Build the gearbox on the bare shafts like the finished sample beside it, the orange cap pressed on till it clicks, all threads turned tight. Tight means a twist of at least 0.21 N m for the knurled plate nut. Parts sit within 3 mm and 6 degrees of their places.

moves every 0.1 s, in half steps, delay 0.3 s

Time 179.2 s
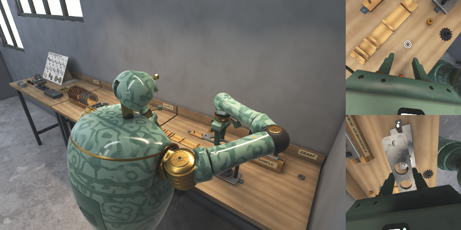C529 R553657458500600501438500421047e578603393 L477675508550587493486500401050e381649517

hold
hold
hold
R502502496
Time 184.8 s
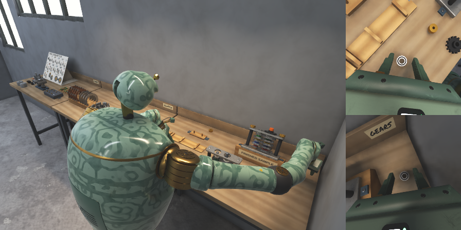C529 R655688443537587533566500425050e580633377 L494691502549587493486500401050e398663514

hold
hold
L499498498500500500460
L499498498500500500460
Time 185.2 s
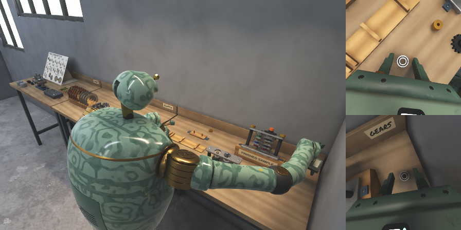C529 R655689443537587533566500425050e580633377 L494696502549587493486500401050e397665512

L500498500500500500460
L500500500500500500490
L500496500500500500490
L500480497500500500490
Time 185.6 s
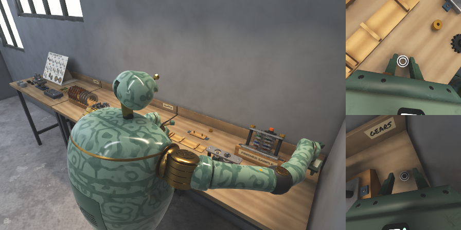C529 R655689443537587533566500425050e580633377 L494696502549587493486500401031e397665512

L505460496
L517436486500498500500
L534420475500494500500
L554420462500492500500
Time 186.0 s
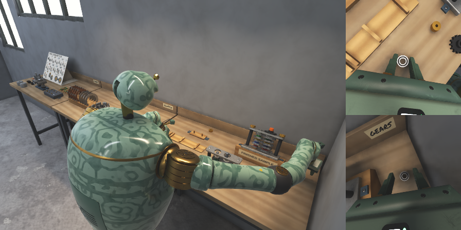C529 R655689443537587533566500425050e580633377 L494693502549587493486500401031e397664512

L568432450500490500500
L575442444500488500500e615474505
L580450443500486500500e617474495
L583456440500486500500e617468485
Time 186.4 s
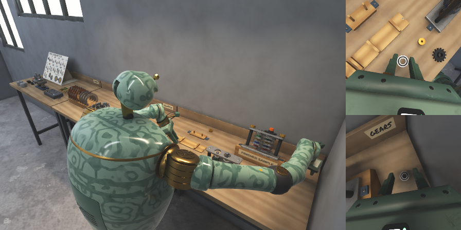C529 R655688443538587533566500425050e580633377 L503678496550587495490500400031e408658518

L583460438502486499500e612464476
L583462438500486497500e607462467
L583464438499486498500e604462460
L585466439500484500500e599460451
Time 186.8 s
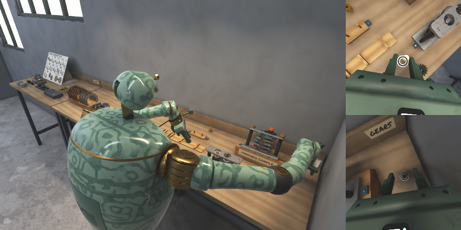C529 R655688443538587533566500425050e580633377 L520668483549587500500500400031e433652517

L585468439502484499500e594460442
L582472439500486497500e582464436
L574480445500488497500e569472436
L555494460499492498500
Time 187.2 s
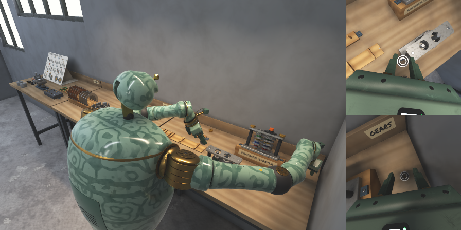C529 R655689443538587533566500425050e580633377 L536662471549587505510500400031e456643508

L534508475499494498500
L515508490
hold
hold
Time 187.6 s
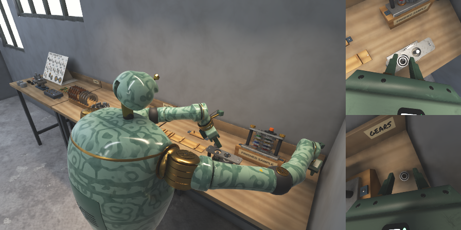C529 R655689443537587533566500425050e580633377 L552658459548587510519500402031e470637495

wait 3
L497500500
hold
hold
L498498501
hold
